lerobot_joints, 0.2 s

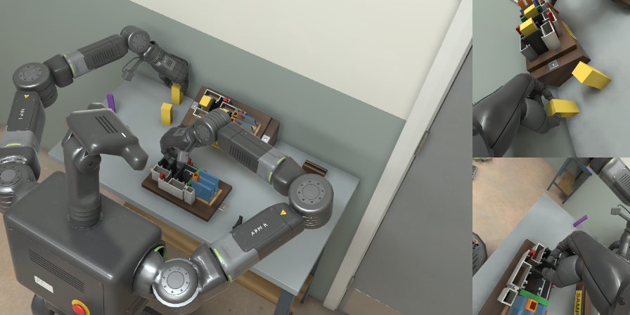R joints 114 30 -96 110 110 -51 -13, 405 27 100, 0 0 -100, 1 100 0, 4, tips 15 33 124, 16 60 125, 7 44 74, -10 40 66, -22 39 59. L joints 99 38 -86 64 112 -59 -69, 676 202 67, 34 5 -94, -14 99 0, 12, tips 15 -26 124, 17 -64 125, 7 -43 68, -10 -40 61, -21 -39 54. Torso joints 184. Base. Camera -345 -509 1277, 57 27 -78, 50 -86 7
{"right_j1.pos": 113.9, "right_j2.pos": 30.3, "right_j3.pos": -95.9, "right_j4.pos": 110.3, "right_j5.pos": 110.4, "right_j6.pos": -51.0, "right_j7.pos": -13.2, "right_grip.pos": 4, "right_thumb_x.pos": 15.4, "right_thumb_y.pos": 33.0, "right_thumb_z.pos": 124.3, "right_index_x.pos": 15.7, "right_index_y.pos": 60.5, "right_index_z.pos": 125.3, "right_middle_x.pos": 6.6, "right_middle_y.pos": 43.8, "right_middle_z.pos": 74.2, "right_ring_x.pos": -9.8, "right_ring_y.pos": 40.2, "right_ring_z.pos": 65.6, "right_little_x.pos": -21.6, "right_little_y.pos": 39.4, "right_little_z.pos": 59.0, "left_j1.pos": 99.5, "left_j2.pos": 38.1, "left_j3.pos": -86.1, "left_j4.pos": 63.6, "left_j5.pos": 112.5, "left_j6.pos": -59.4, "left_j7.pos": -69.3, "left_grip.pos": 13, "left_thumb_x.pos": 15.1, "left_thumb_y.pos": -26.4, "left_thumb_z.pos": 123.8, "left_index_x.pos": 16.7, "left_index_y.pos": -64.5, "left_index_z.pos": 125.1, "left_middle_x.pos": 6.8, "left_middle_y.pos": -43.3, "left_middle_z.pos": 68.0, "left_ring_x.pos": -9.6, "left_ring_y.pos": -40.4, "left_ring_z.pos": 60.6, "left_little_x.pos": -21.0, "left_little_y.pos": -39.3, "left_little_z.pos": 54.5, "t1.pos": 184.2, "forward.pos": 0.0, "left.pos": 0.0, "turn_left.pos": 0.0}

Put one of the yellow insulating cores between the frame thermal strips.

{"right_j1.pos": 113.9, "right_j2.pos": 30.3, "right_j3.pos": -95.9, "right_j4.pos": 110.3, "right_j5.pos": 110.4, "right_j6.pos": -51.0, "right_j7.pos": -13.2, "right_grip.pos": 4, "right_thumb_x.pos": 14.9, "right_thumb_y.pos": 32.3, "right_thumb_z.pos": 123.6, "right_index_x.pos": 15.2, "right_index_y.pos": 60.1, "right_index_z.pos": 125.3, "right_middle_x.pos": 6.6, "right_middle_y.pos": 43.8, "right_middle_z.pos": 73.8, "right_ring_x.pos": -9.9, "right_ring_y.pos": 40.2, "right_ring_z.pos": 65.6, "right_little_x.pos": -21.4, "right_little_y.pos": 39.5, "right_little_z.pos": 59.0, "left_j1.pos": 99.5, "left_j2.pos": 38.1, "left_j3.pos": -86.1, "left_j4.pos": 63.6, "left_j5.pos": 112.5, "left_j6.pos": -59.4, "left_j7.pos": -69.3, "left_grip.pos": 0, "left_thumb_x.pos": 16.9, "left_thumb_y.pos": -42.8, "left_thumb_z.pos": 119.1, "left_index_x.pos": 18.4, "left_index_y.pos": -48.2, "left_index_z.pos": 120.0, "left_middle_x.pos": 6.8, "left_middle_y.pos": -43.3, "left_middle_z.pos": 65.0, "left_ring_x.pos": -9.6, "left_ring_y.pos": -40.4, "left_ring_z.pos": 57.6, "left_little_x.pos": -21.0, "left_little_y.pos": -40.3, "left_little_z.pos": 52.5, "t1.pos": 184.2, "forward.pos": 0.0, "left.pos": 0.0, "turn_left.pos": 0.0}
